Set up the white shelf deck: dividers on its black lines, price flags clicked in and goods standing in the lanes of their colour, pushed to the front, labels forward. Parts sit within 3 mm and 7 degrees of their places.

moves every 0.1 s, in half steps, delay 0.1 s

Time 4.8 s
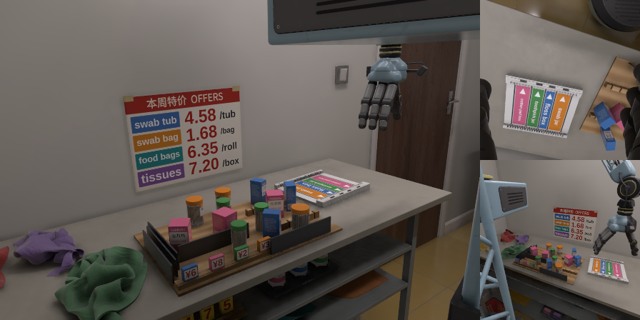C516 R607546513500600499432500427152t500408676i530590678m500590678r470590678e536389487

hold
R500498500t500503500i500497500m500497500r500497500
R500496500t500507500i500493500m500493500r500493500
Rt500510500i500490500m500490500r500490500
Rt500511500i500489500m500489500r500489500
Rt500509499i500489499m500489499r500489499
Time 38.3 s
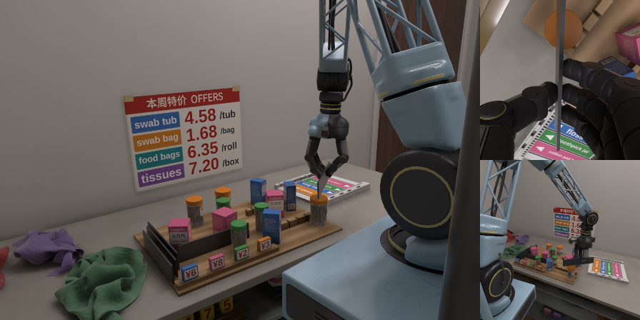C516 R564583511496600501405496531000t500488675i530508678m500509678r470510678e548438429

R559498614502450500500e520544590
R560498616502448502500e529546591
R558500616500448502500
R558500616500448502500r500488494
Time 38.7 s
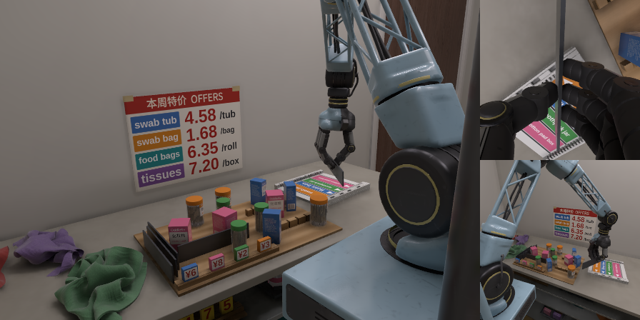C516 R576583535494600498400494494000t500488675i530508678m500509678r470510678e553448449

R558500616502448502500
R560502616502450502500
R557510612502452502500e548574583
R549532597502458502500e543578578
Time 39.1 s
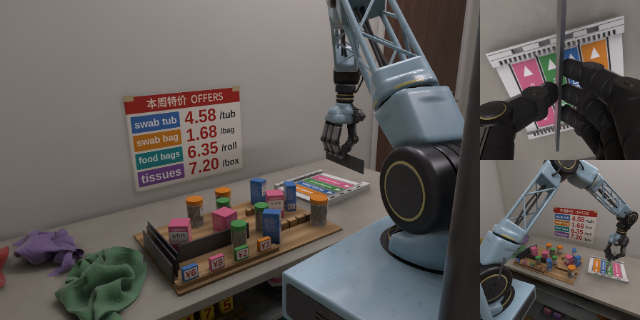C516 R588584560494600495410493458000t500488675i530509678m500509678r470509677e564463468

R537548574502466502500e538572564
R521552542502480502500e523550544
R506544517
R498524502
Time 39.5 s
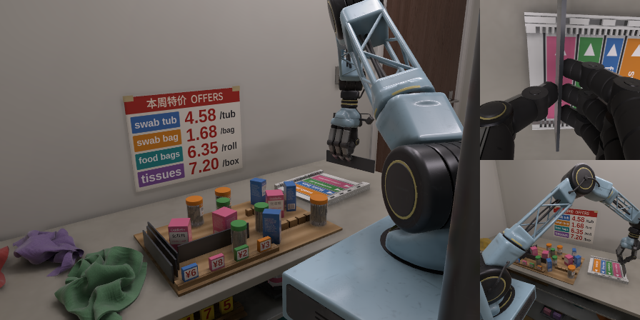C516 R595593574493600493420491440000t500488675i530509678m500509678r470509677e570475478

hold
hold
hold
hold
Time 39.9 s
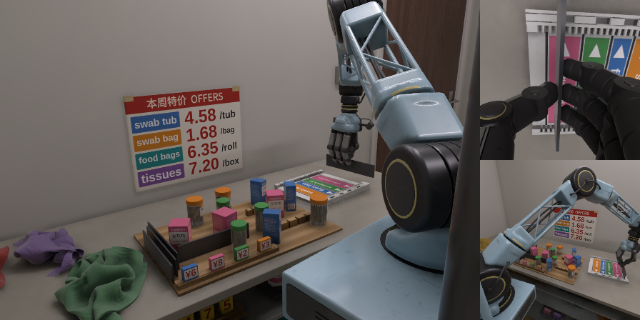C516 R595595574494600494420491440000t500488675i530509678m500509678r470509677e569475478

R490504521504500500500
R481512544508500497500
R471524564509500495500
R468530570509502495500
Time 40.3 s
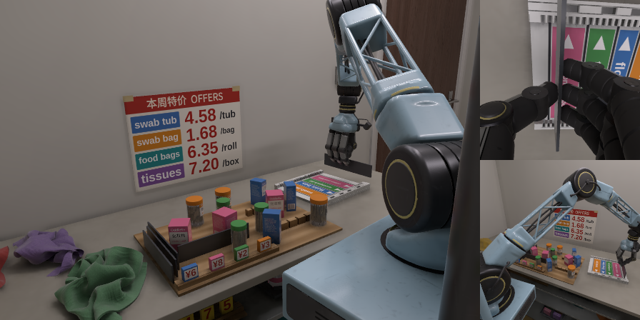C516 R593597580495600498420494440000t500488675i530509678m500509678r470509677e568480481

R477536549508502497500
R490538521
R500522502
R502508500
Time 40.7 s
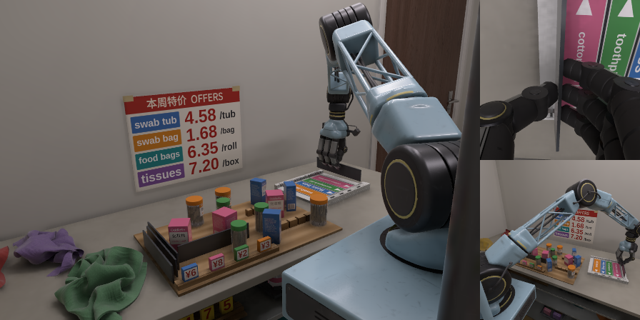C516 R589604588497600501420498441000t500488675i530509678m500509678r470509677e567486485

hold
hold
hold
R502504498
R502508496
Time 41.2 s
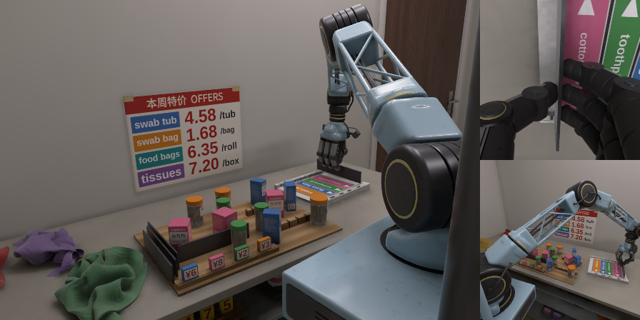C516 R589605588497600502420498441000t500488675i530508678m500509678r470509677e567486485

R502508496e492506503
R500506498500500498500e490506503
R498508500498500498500e494510505
R500508502498500498500
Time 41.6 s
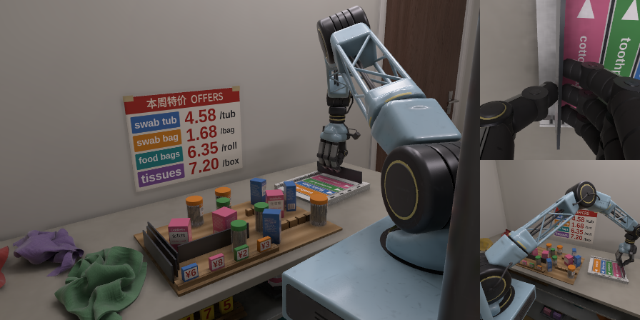C516 R589606588498600500419499441000t500488675i530508677m500509678r470510677e565488486

R500510502
R498512502500500500500
R500514502500500500500i500490496m500486494r500487494
R500512500
